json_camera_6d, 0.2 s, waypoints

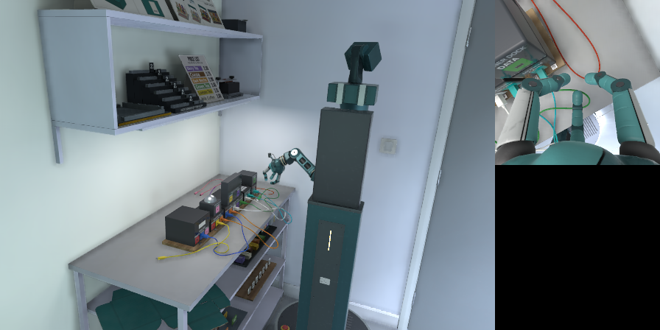R 137 87 2169, -33 70 63, 94 23 24, 28, tips 0 -22 152, 19 11 153, -20 11 153. Base. Camera 1671, 4 -95 -30
{"arm": {"position": [0.137, 0.087, 2.169], "rotation": [-0.024, -0.679, 0.734, 0.943, 0.229, 0.242], "gripper": 0.028, "thumb": [0.000, -0.022, 0.152], "index": [0.019, 0.011, 0.153], "middle": [-0.020, 0.011, 0.153]}, "base": [0.000, 0.000, 0.000]}

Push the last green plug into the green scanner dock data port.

{"arm": {"position": [0.137, 0.092, 2.171], "rotation": [-0.024, -0.680, 0.733, 0.942, 0.229, 0.244], "gripper": 0.028, "thumb": [0.000, -0.023, 0.153], "index": [0.020, 0.012, 0.153], "middle": [-0.020, 0.012, 0.153]}, "base": [0.000, 0.000, 0.000]}
